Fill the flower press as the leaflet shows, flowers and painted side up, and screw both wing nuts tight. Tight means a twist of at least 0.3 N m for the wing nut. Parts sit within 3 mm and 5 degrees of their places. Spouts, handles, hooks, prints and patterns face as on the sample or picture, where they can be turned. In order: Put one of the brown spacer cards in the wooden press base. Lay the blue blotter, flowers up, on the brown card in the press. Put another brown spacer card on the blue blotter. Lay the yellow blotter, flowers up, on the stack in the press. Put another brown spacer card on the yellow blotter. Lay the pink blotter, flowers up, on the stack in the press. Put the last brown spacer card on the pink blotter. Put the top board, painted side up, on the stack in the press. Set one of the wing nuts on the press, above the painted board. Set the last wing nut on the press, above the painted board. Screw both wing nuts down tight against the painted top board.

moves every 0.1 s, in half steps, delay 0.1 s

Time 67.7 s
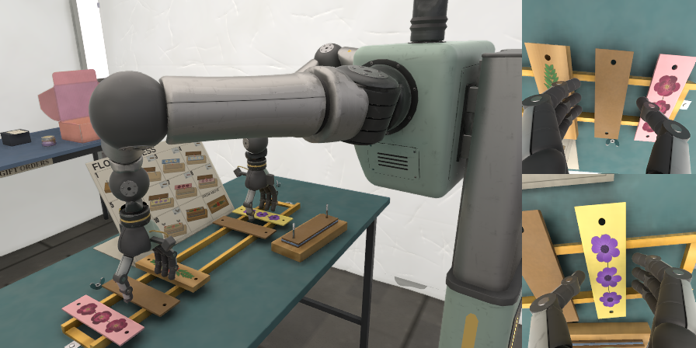C519 R494630542503600503557496582070t500454645i523542646m500542646r477542646e553516558 L434623436502600503443504418083t500551645i523451647m500450647r477451647e460520372

Rt500506500i500496500m500496500r500496500
R504500500t500501500i500500501m500499500r500499500
Ri500501500m500501500r500501500
Rt500499500i500502500
Rt500502500i500498500m500498500r500498500
R502500501t500505500i500495500m500495500r500495500
hold
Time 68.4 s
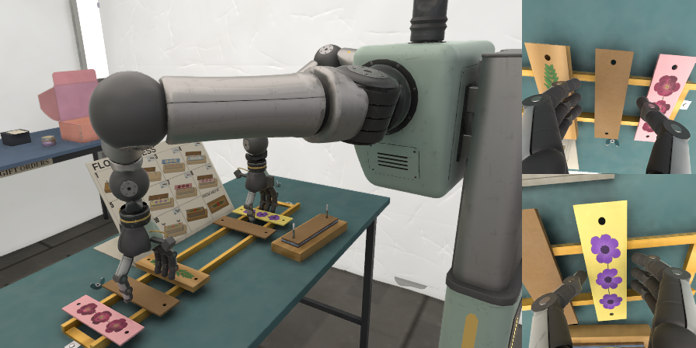C519 R494630541503600503557496582066t500457645i523541647m500541646r477541646e552517558 L434623436502600503443504418083t500551645i523451647m500450647r477451647e460520372

Rt500505500i500495500m500495500r500495500
Rt500505500i500495500m500495500r500495500
R504496500t500505500i500495500m500495500r500495500
R503492499t500503500i500499500m500499500r500499500
R502478501t500507499i500498500m500498500r500498500
